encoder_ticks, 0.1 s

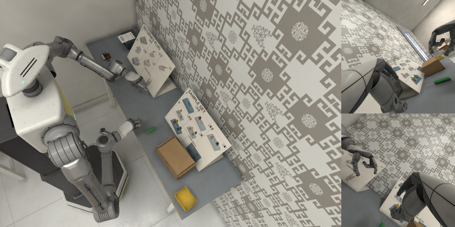R joints 1 36 -70 114 -76 -62 98, 418 -76 141, 72 12 -68, 68 11 73, 23, tips 14 24 134, 16 79 135, 6 47 80, -11 44 71. L joints 19 51 -58 98 -1 18 43, 549 114 138, 31 -62 -72, -35 63 -70, 43, tips 12 -10 133, 16 -91 136, 7 -47 80, -11 -43 71. Torso joints 912. Base. Camera 209 -630 1386, 30 37 -88, 87 -49 8
2057,2458,1250,3349,1187,1344,3159,23,14,24,134,16,79,135,6,47,80,-11,44,71,2265,2623,1388,3167,2040,2257,2541,43,12,-10,133,16,-91,136,7,-47,80,-11,-43,71,912,0,0,2048

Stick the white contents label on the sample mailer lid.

2057,2458,1251,3348,1187,1344,3159,23,14,24,134,16,78,135,6,47,79,-11,44,71,2177,2653,1481,3189,2057,2236,2522,41,12,-12,133,16,-90,136,7,-47,80,-11,-43,71,912,0,0,2048
